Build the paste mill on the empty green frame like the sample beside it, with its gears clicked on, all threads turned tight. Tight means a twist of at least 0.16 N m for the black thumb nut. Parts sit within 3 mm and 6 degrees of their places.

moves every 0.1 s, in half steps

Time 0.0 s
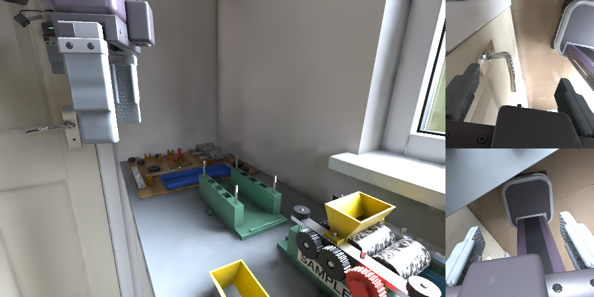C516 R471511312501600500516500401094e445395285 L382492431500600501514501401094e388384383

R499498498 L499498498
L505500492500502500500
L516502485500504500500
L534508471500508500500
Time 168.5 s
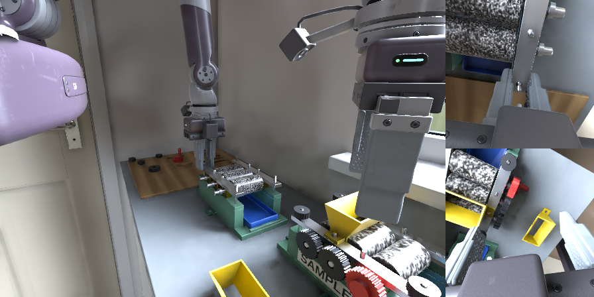C516 R538524300501600500456501410094e500408294 L490552388500600500411500454020e473427385

L496508501
hold
hold
L498500501
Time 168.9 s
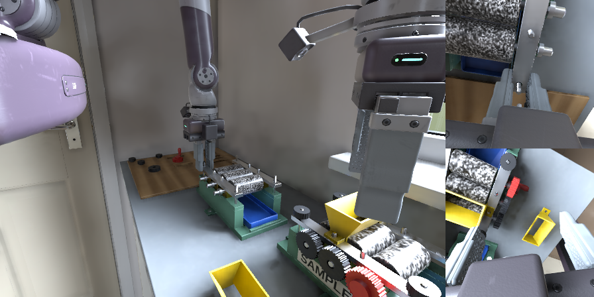C516 R537524300501600500456501410094e500408294 L489553388500600500411500454020e473428385

L496498501502500499510
L496498501502500499509
hold
hold
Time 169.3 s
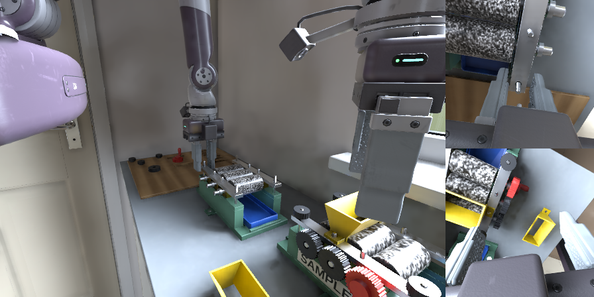C516 R538524300501600500456501410094e500408294 L489553388500600500411500454029e473428384

hold
hold
L498496501
L498486501
L498474501
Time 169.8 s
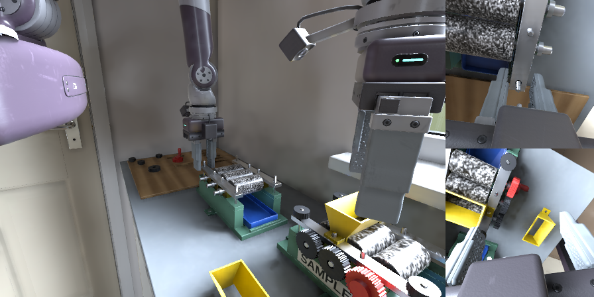C516 R538524300501600500456501410094e500408294 L489553388500600500411500454029e473427384

L507464510500494500500
L515462523500488500500
L528480539500478500500
L540502553500470500500
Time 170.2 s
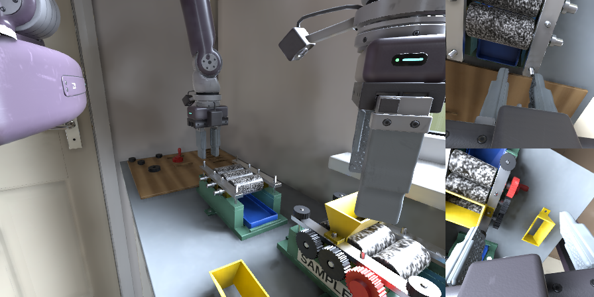C516 R537524300501600500456501410094e500408294 L493545393500600500416500446029e470423387

L544514560500468500500
L546516563500466500500
L545516561500466500500
L547516560502466499511
